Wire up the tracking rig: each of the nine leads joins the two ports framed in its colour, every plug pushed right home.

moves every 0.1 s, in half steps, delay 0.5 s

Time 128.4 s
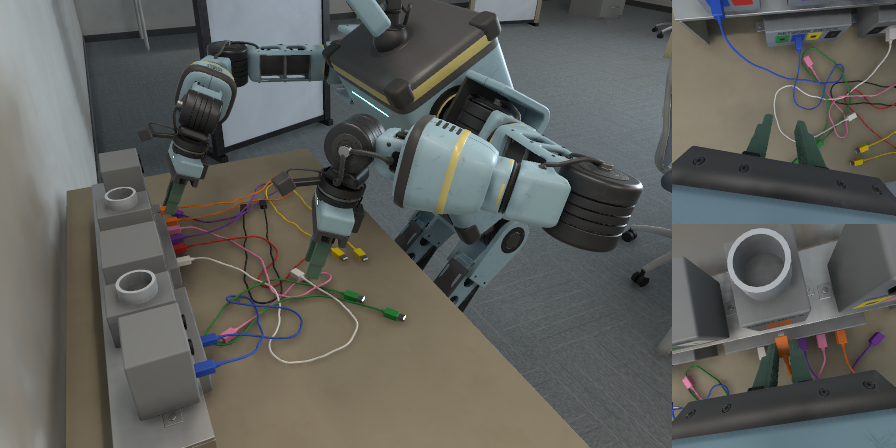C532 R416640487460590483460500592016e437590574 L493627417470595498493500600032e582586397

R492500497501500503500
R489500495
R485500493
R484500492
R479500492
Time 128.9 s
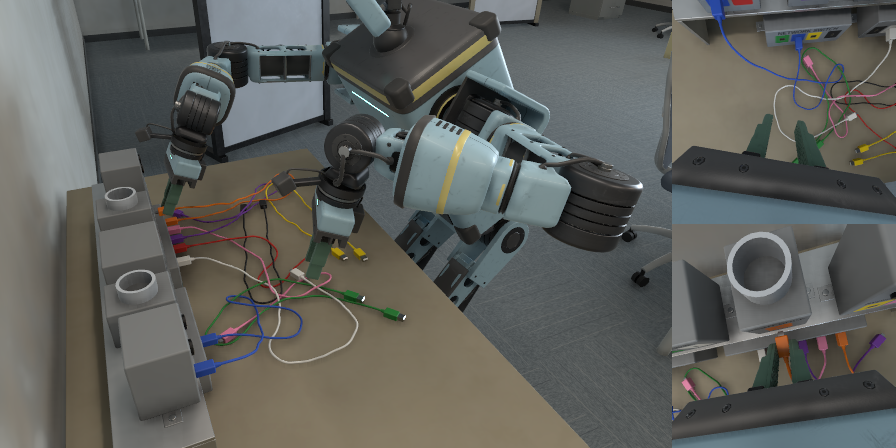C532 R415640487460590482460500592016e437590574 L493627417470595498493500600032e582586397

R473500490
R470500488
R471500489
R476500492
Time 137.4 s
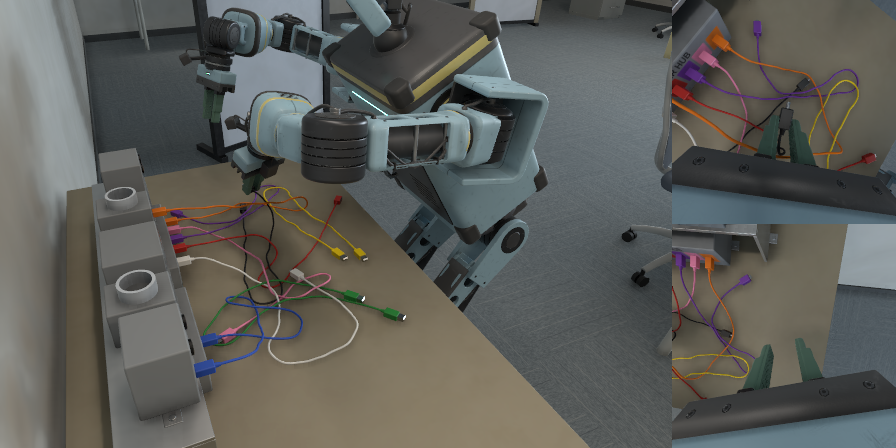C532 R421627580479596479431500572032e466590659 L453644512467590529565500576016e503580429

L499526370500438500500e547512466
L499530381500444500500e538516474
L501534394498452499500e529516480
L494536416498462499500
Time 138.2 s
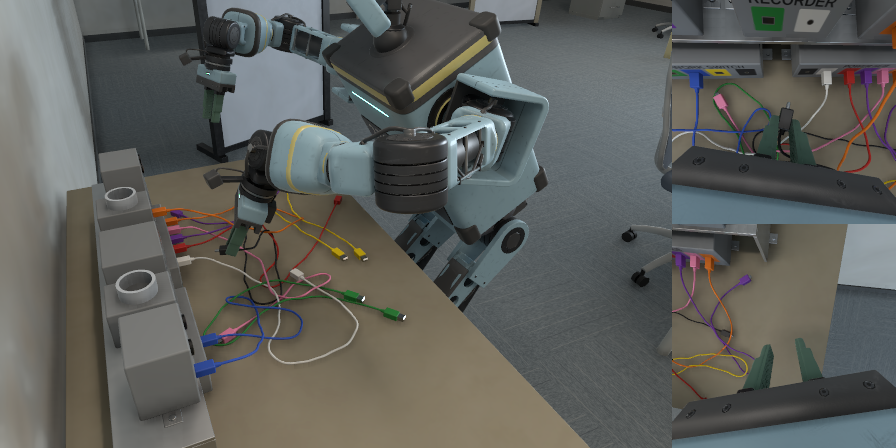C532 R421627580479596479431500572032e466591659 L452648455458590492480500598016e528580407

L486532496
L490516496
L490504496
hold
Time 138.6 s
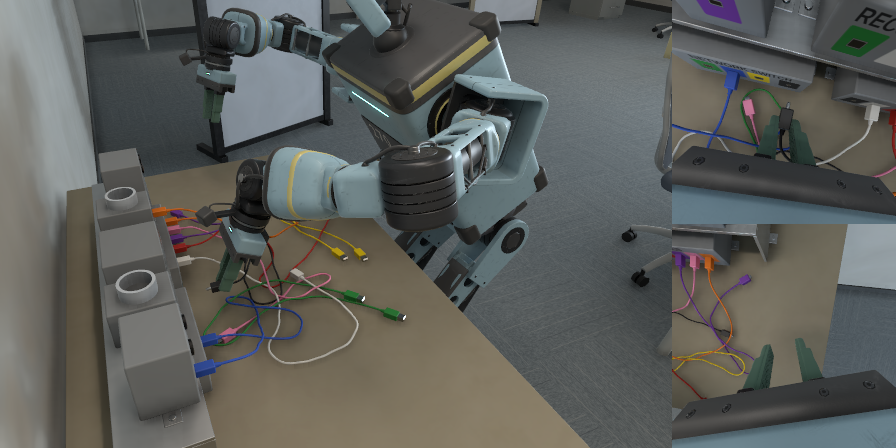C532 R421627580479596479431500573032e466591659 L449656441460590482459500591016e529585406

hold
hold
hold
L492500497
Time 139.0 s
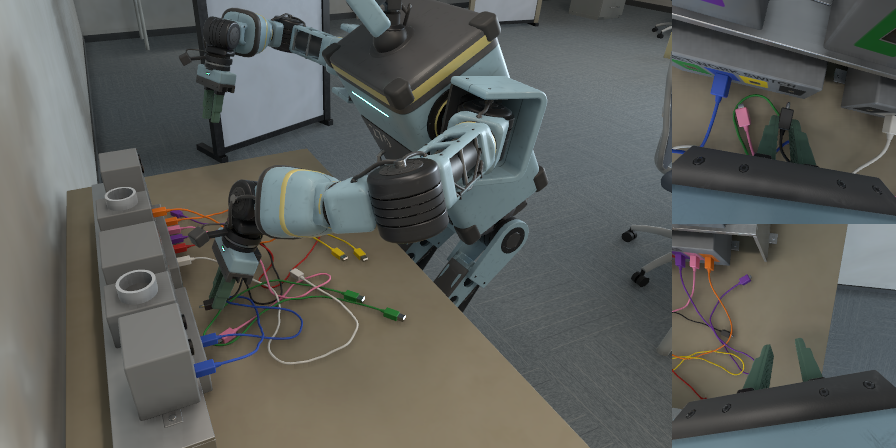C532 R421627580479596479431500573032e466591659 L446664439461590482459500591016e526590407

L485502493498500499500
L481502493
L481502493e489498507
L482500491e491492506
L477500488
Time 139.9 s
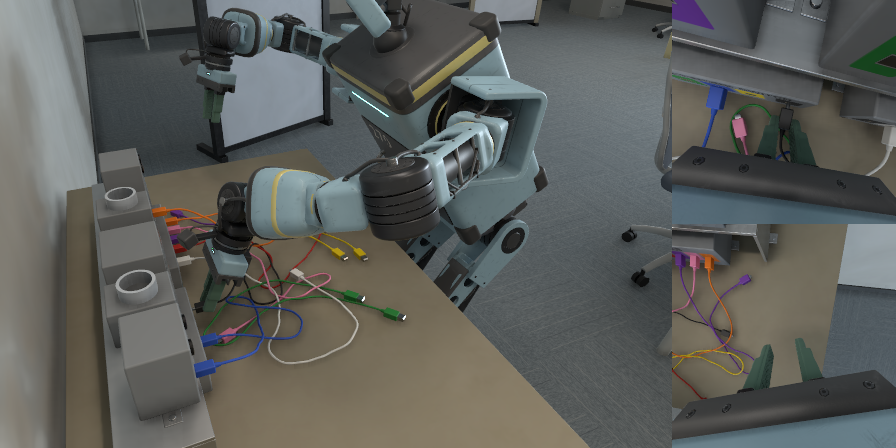C532 R421627580479596479431500572032e466591659 L442664438462591482459501591016e524590408

L489500495
L498500499
L502500501
hold
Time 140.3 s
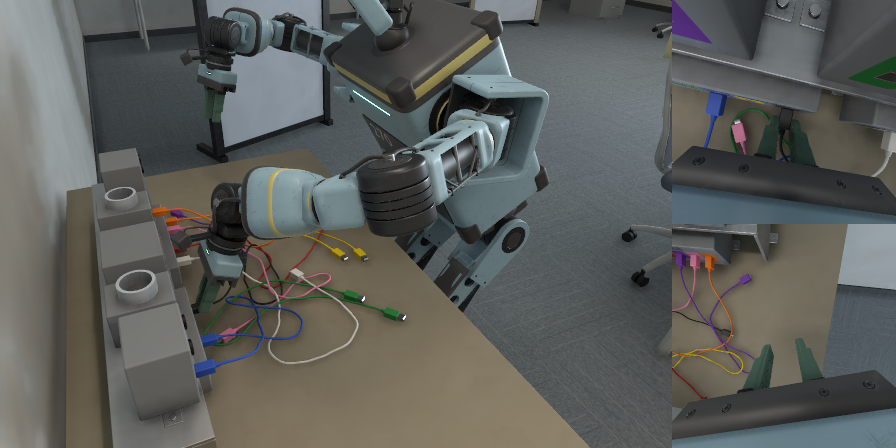C532 R421627580479595479431500572032e466590659 L440664437463591482459501591016e522589409

hold
hold
L499500502500500500516
hold
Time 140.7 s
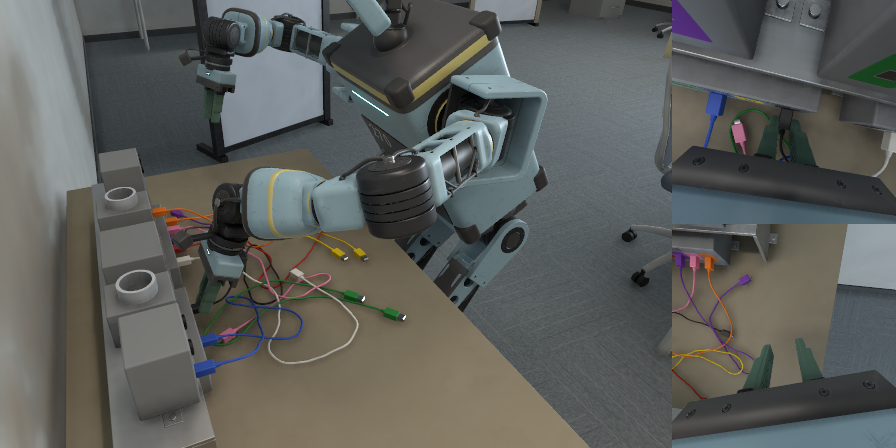C532 R421627580479596479431500573032e466590659 L440664437462591482459501591016e523589409

hold
hold
L504498500
L515486507
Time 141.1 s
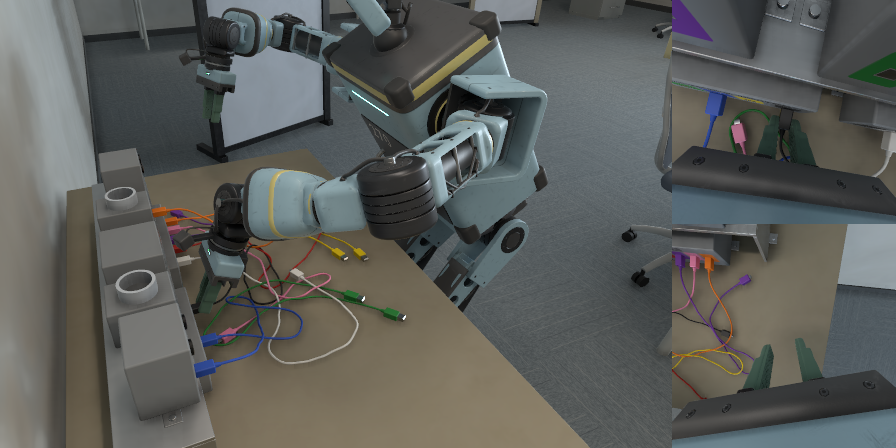C532 R421627580479596479431500573032e466590659 L440664437461590482459501591016e523590409

L524472515500502500500
L529464530500510500500
L527466548500520500500
L513480577500536500500e491484506
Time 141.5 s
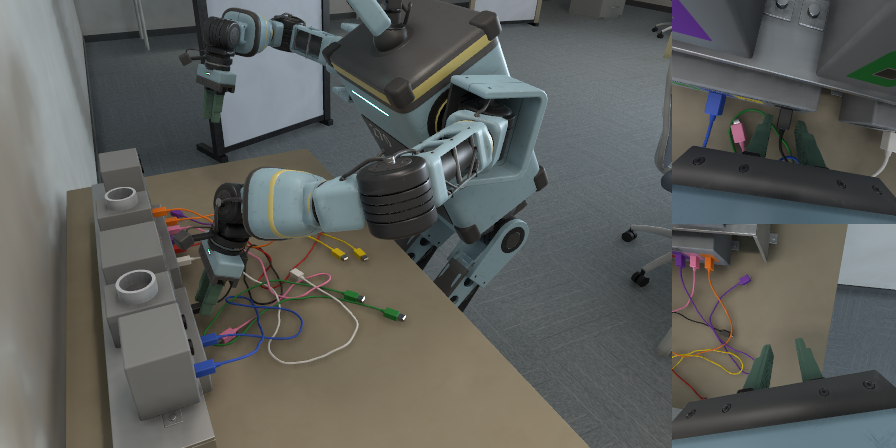C532 R421627580479596479431500573032e466590659 L440664437461590482459501591032e523590409

L498490600500550500500e471488520
L492496613500560500500e463492524
L490494617502562501500e461492528
L492498618503562499500
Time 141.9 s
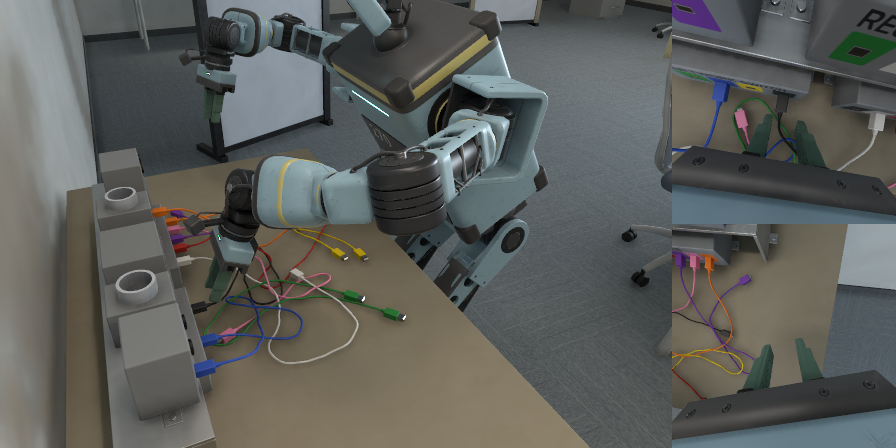C532 R421627580479596479431500572032e466590659 L445658442460590484464501593032e526587407

L491496620502564501500
L495498620500564500500
L495494620500564500500e446502551
L494494619502564501500e446504556
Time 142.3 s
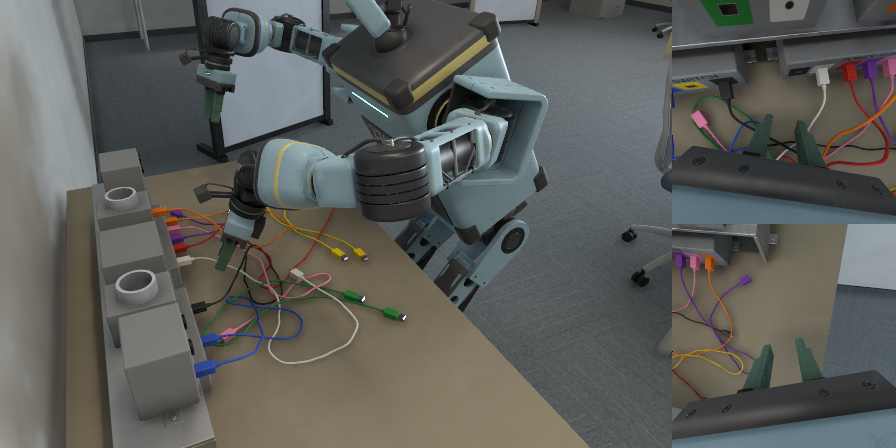C532 R421627580479596479431500573032e466591659 L445656464457590500502501600032e521584411

Re502500501 L498496619502564501500e448508560
L506498622501564498500e448514567
L500494616502562501500
L499500606502560501500
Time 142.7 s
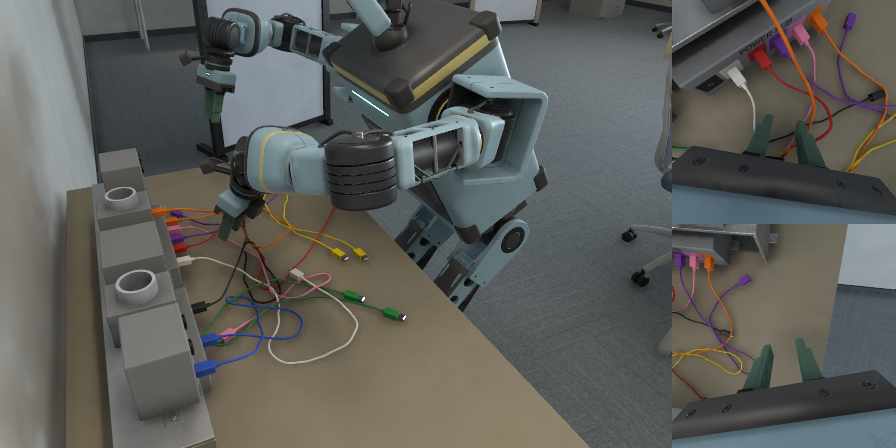C532 R421627580479596479431500573032e466590659 L444655490462590520547501588031e511585419

L497498595500554500500
L498500579500544500500
L499506561502534501500
L499514535502522501500
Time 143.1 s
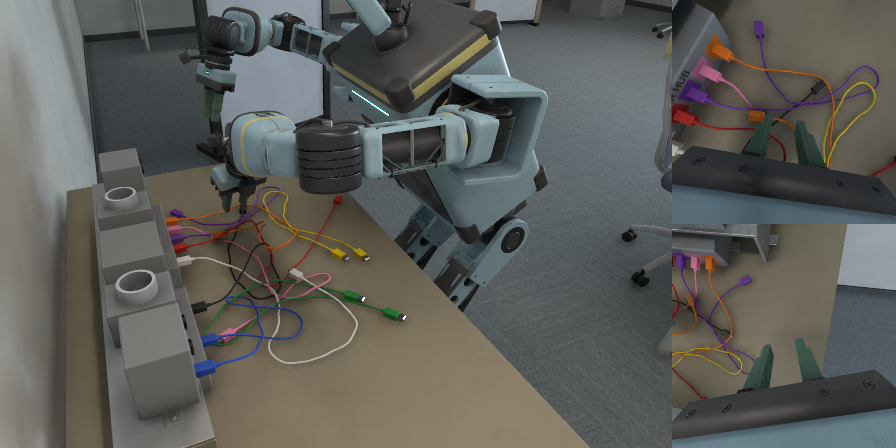C532 R421627580478595479431500573032e466590659 L443654512473590534579501561032e500586432

L499520516500510500500e493510519
L498514506
hold
hold
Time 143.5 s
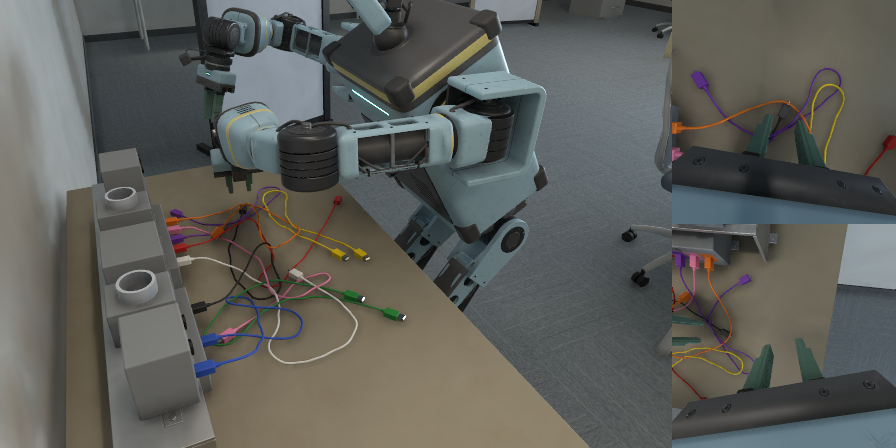C532 R421627580479596479431500573032e466590659 L443654535490590542597500523032e491593447

hold
hold
hold
hold
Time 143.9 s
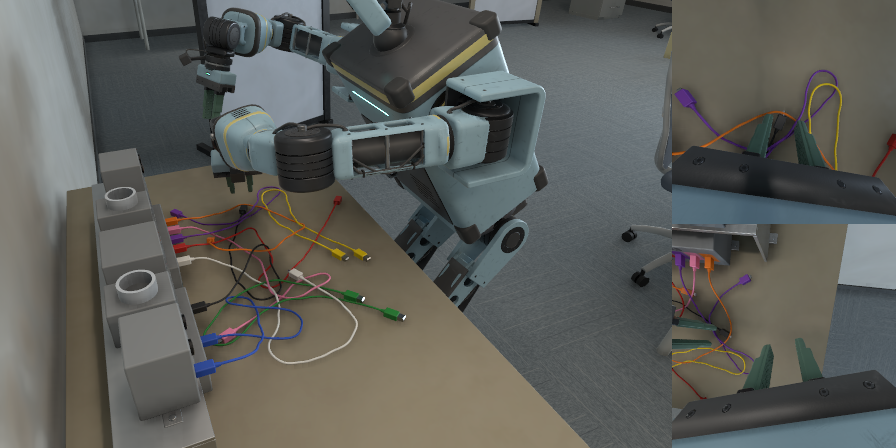C532 R421627580479596479431500572032e466590659 L443657538494590543599500516032e489596452

hold
hold
L500512496496508500491
L500524493488516500500
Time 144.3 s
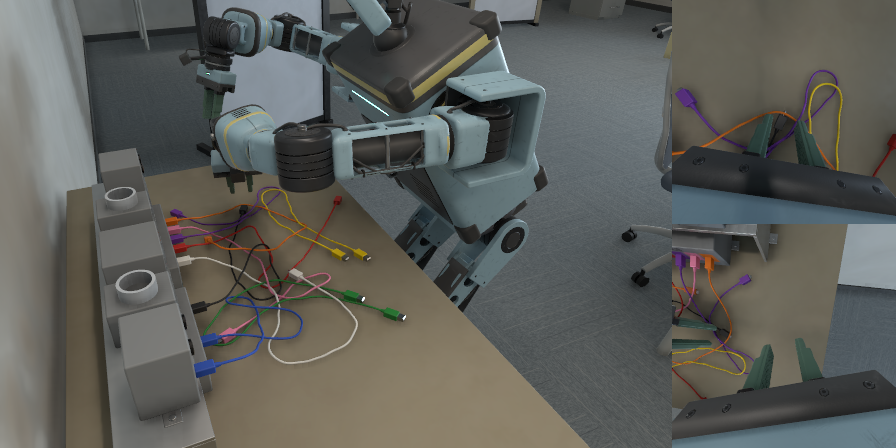C532 R421627580479596479431500572032e466590659 L443657538493590543599500516032e490596452

L499534490484522499500
L500538488484524499500
L500540488486518500500
L500538493490512501500
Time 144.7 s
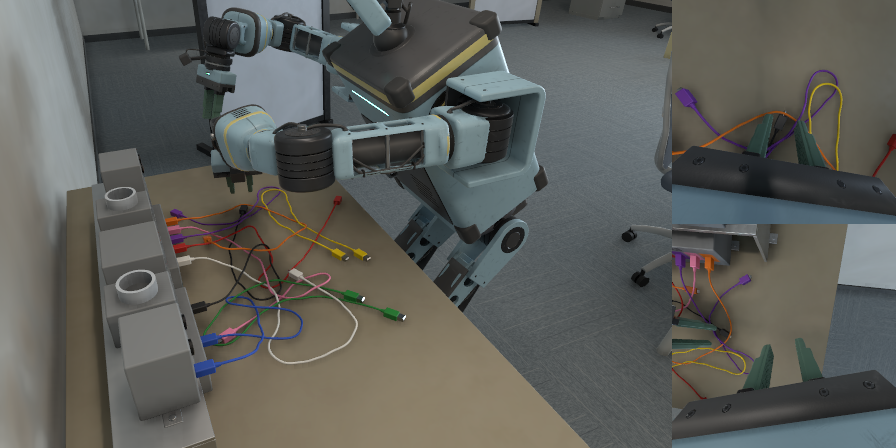C532 R421627580479596479431500572032e466590659 L443657538494590542599500515032e490596452

L499530497
L500520500
L500510500499500502500
L500504500
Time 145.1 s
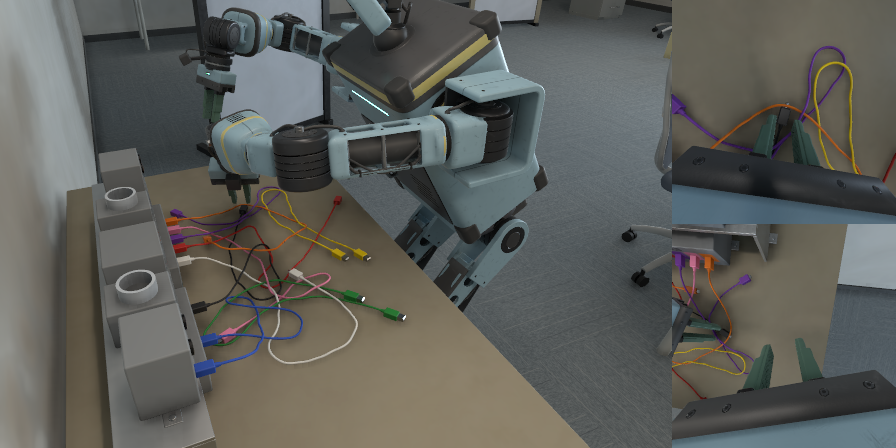C532 R421627580479596479431500573032e466590659 L443665536500594533600500499023e488598457

hold
L500500500500500500485
hold
hold
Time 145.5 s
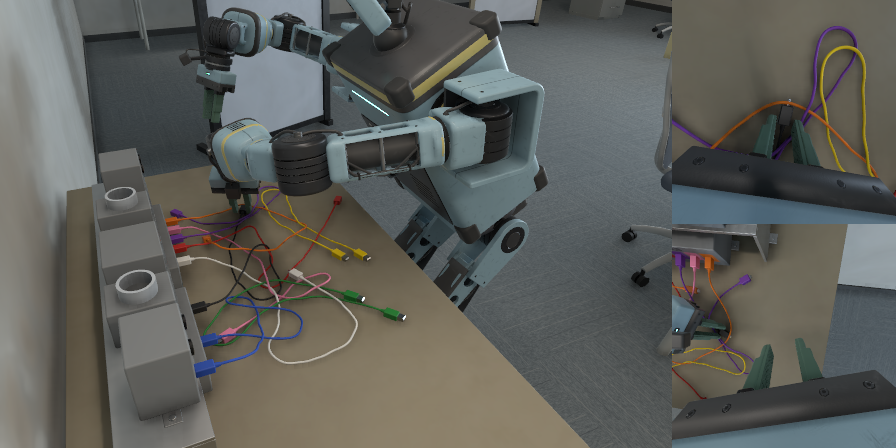C532 R421627580479596479431500572032e466590659 L443671535501595530600500496023e488601459

hold
hold
hold
L498478499e498482499
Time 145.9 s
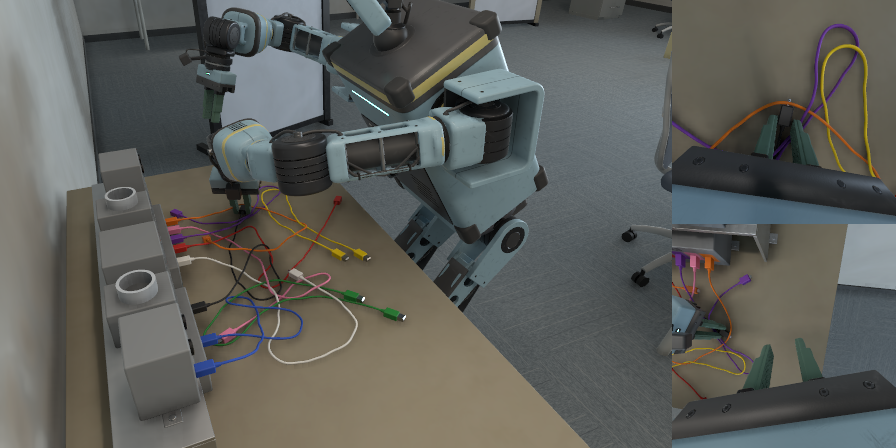C532 R421627580479596479431500572032e466590659 L443671535501596529600501496016e488601459

L499456497500496500500e498470492
L500444486500486500500e503458481
L498442473501472498500
L494444456501454498500
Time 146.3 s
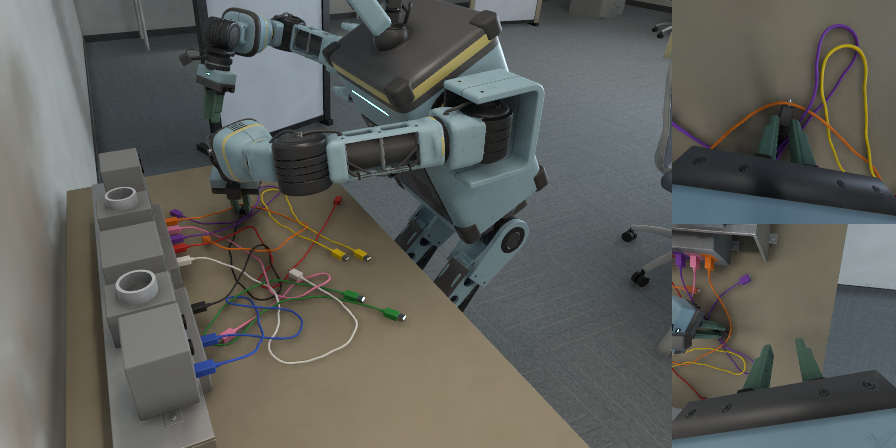C532 R421627580479596479431500572032e466590659 L443671535501596529600501496016e488601459

L497460444501442498500
L496468436500436500500
L495476433500434500500e525456452
L494482430501434498500e526458455
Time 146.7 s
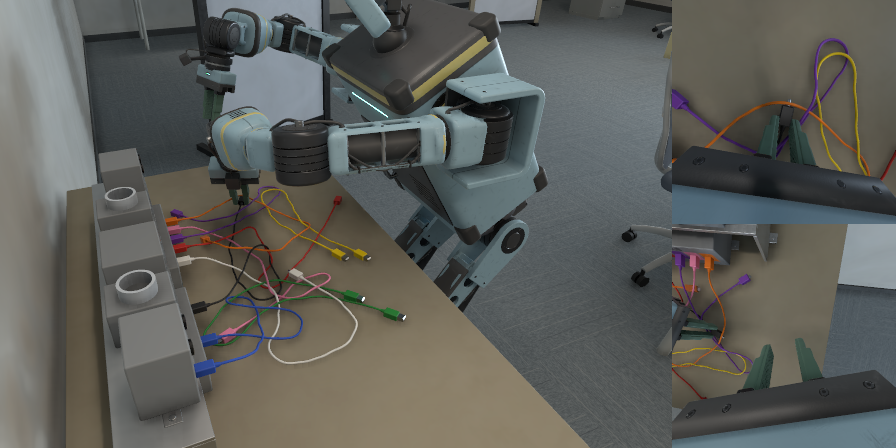C532 R421627580479596479431500572032e466591659 L443664534499596529600501500016e488596457

L495488426501434498500e528464459
L495494421500434500500
L497498422500434500500
L497498422500434500500
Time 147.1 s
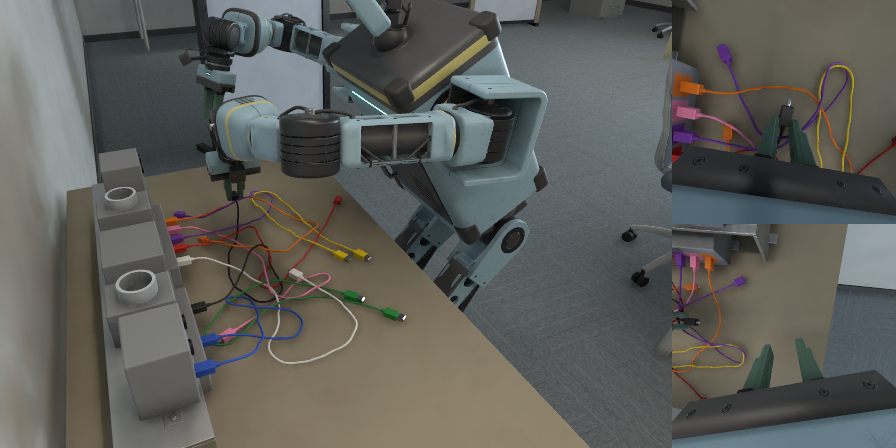C532 R421627580479596479431500572032e466590659 L442653521486595527589501545016e492587446

L498502421498434499500
L498502421498434499500e521482478
L498502421500434500500e520484479
L497500422500436500500e519486481
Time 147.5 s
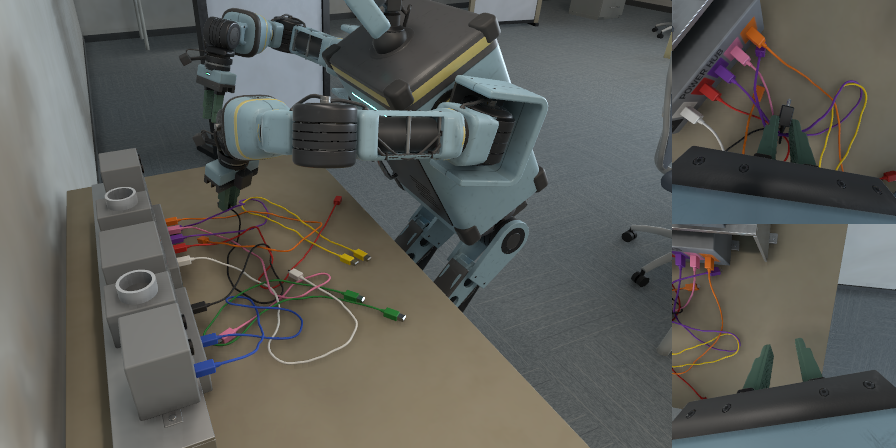C532 R421627580479596479431500572032e466591659 L440651505474595517557500582016e498579437

L499504423500436500500e515494484
L494514430500444500500e510500488
L488526440500454500500
L480540461498472499500
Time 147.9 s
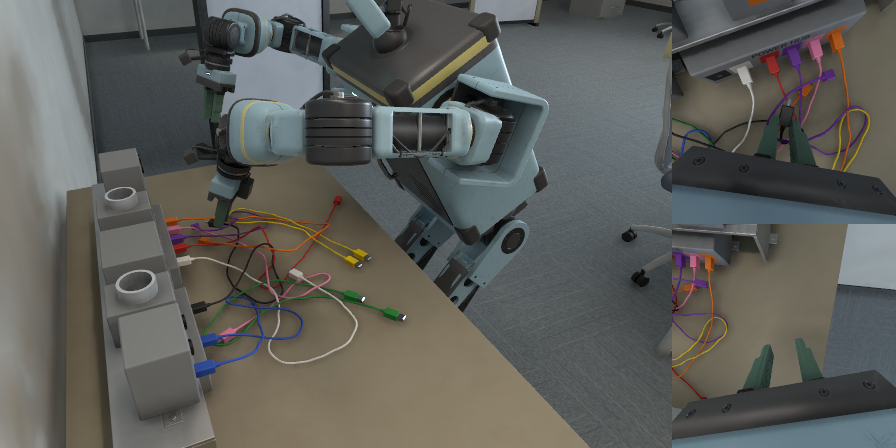C532 R421627580479595479431500572032e466591659 L440651488469595503511500599016e503575431

L475550480
R500500500 L479546492499500502500
L487534494
L490516496
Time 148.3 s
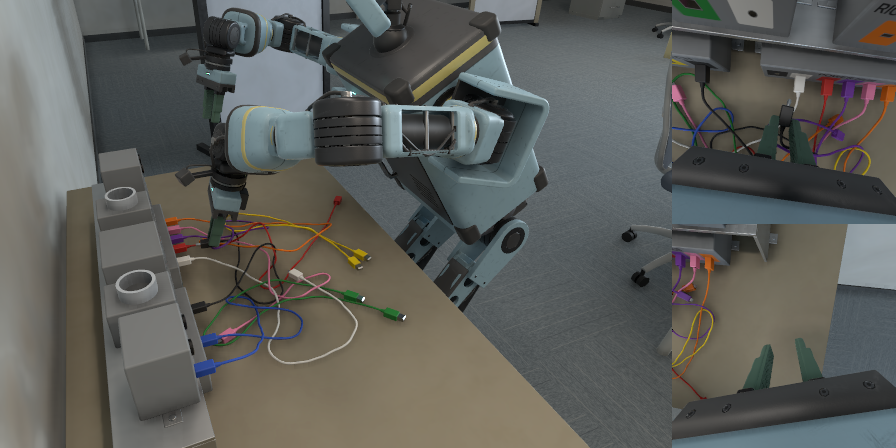C532 R421627580479596479431500572032e466591659 L439653472470595490467500595016e507574427

L490504496
L494500498
hold
hold
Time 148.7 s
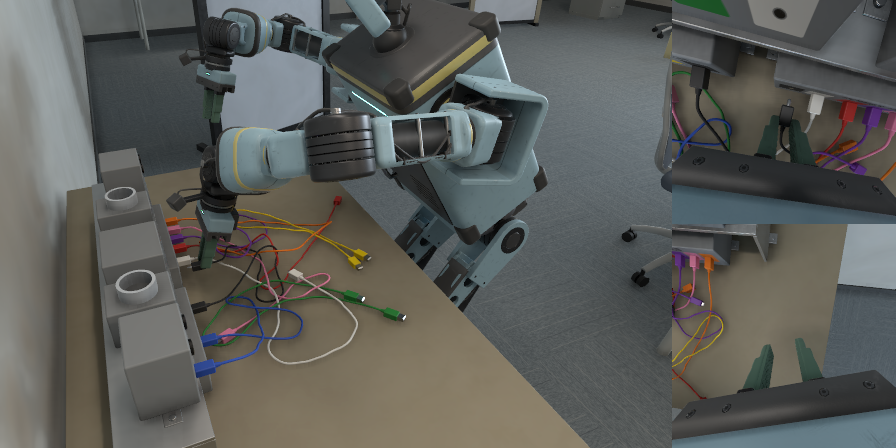C532 R421627580479596479431500573032e466591659 L434662467471595487460500592016e504580428

L495500497501498498500
L487500494
L483500494
L483500494
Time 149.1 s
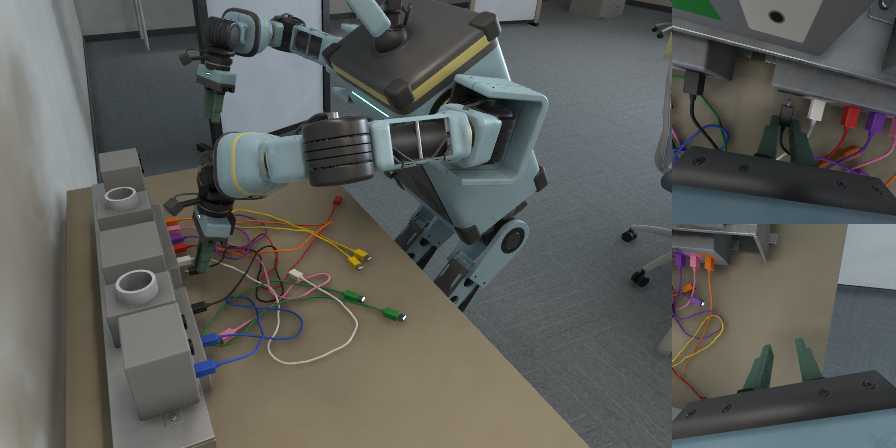C532 R421627580479596479431500573032e466591659 L433663467471595487460500592016e503582428

L480500490e496496507
L472500487e495498508
L467502484
L471502486
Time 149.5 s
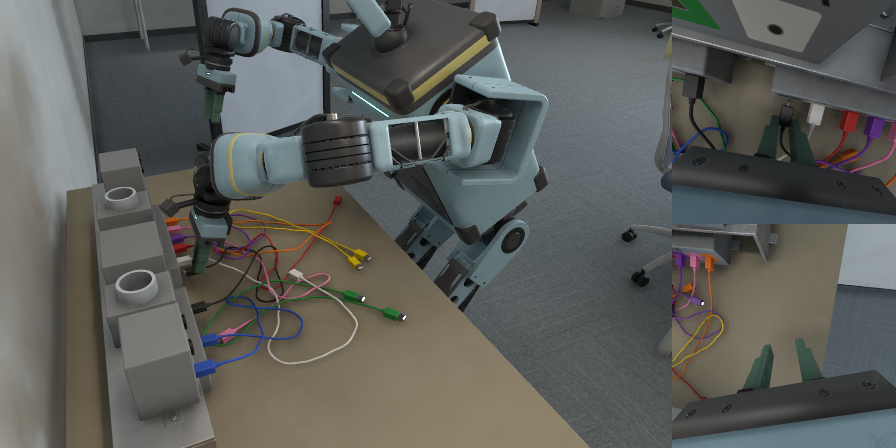C532 R421627580479596479431500572032e466591659 L432663466472595487459500591016e503582429

L472502487
L474502488
L485502493
L497502498
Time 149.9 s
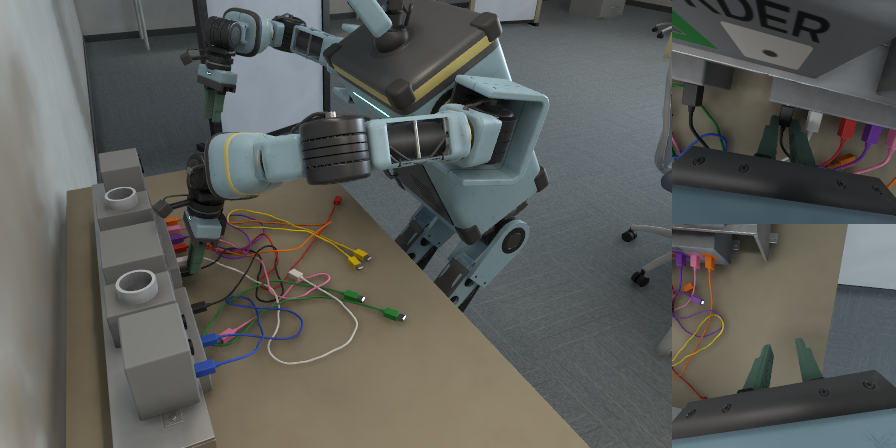C532 R421627580479595479431500572032e466591659 L429663465473595487459500591016e502582430

L500502500
hold
hold
R511506486499490502500 L497500501499500502516
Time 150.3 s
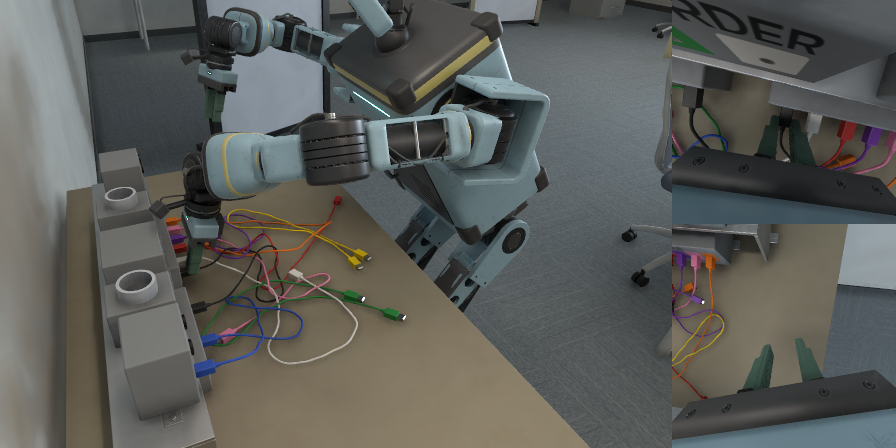C532 R421627580478595479431500572032e466591659 L429663465475596488459501591016e501583431

R525512468499480502500 L499498502
R541518446499466502500 L513486506
R559524426496452502500 L528472508
R571532410496442502500e463496469 L541462502500502500500
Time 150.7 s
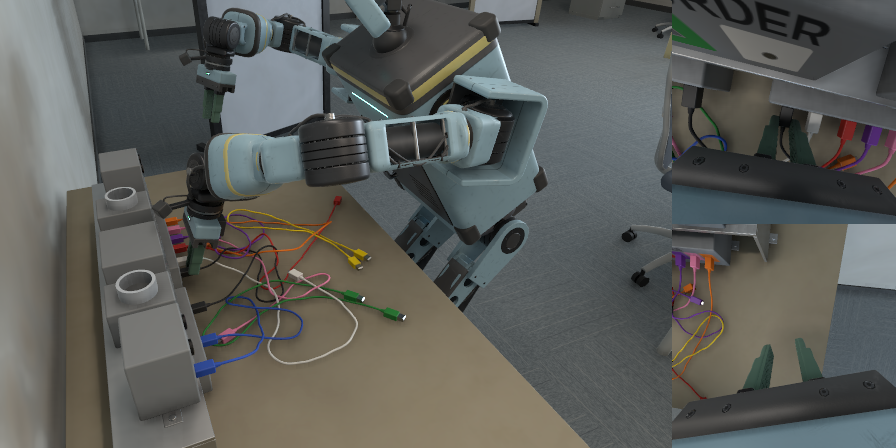C532 R421627580479596479431500573032e466591659 L429663465472595487459500591016e502583430

R578536403496438502500 L553456491501504498500
R580534399494438501500 L567454464501508498500e562460447
R582534400493438500500 L579456439501512498500e586462431
R583534401493436500500 L586456424500514500500
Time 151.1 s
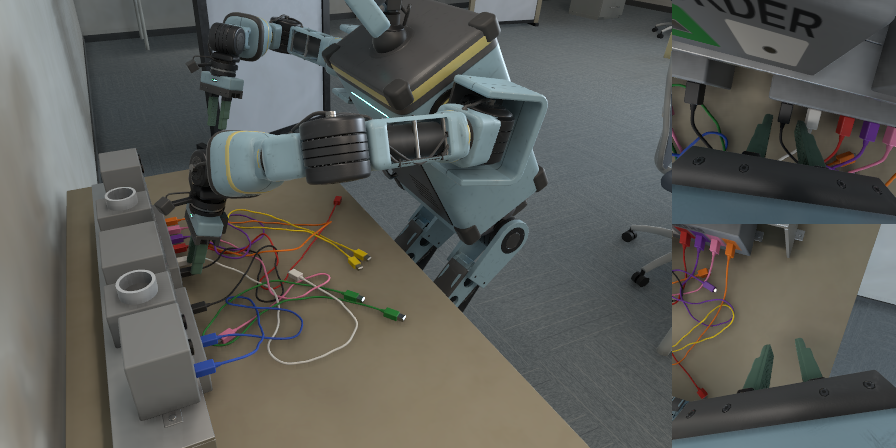C532 R427630572482595475419500558032e464591658 L431661466471595487459501591032e502582430

R582536403494436501500 L588456421501516498500
R584536404494436498500 L588456421501516498500
R584534404495436497500e451520386 L588454421501516498500
R583534406495438497500e460520380 L589456422501516498500e632522451
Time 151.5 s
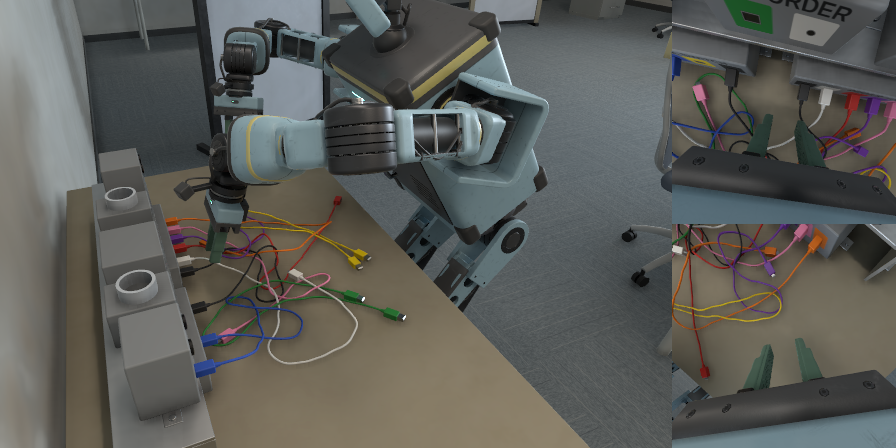C532 R444638551494594466401500516032e454591648 L443652461471595488464500593032e511574422

R581534409494440498500e470522379 L588456421498516499500
R574532416495444497500 L585458421498514499500e626544473
R566526426495450497500 L582456426501514498500e616546485
R554522440497458498500 L571464436501512498500e596542494
